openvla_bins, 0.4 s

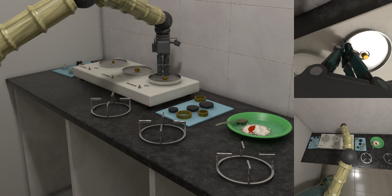R 74 -124 1829, 2 94 33, 8 33 -94, 6. Base. Camera 597, -2 -94 -34

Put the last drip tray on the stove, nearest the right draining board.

128 131 129 128 128 128 0 128 128 128
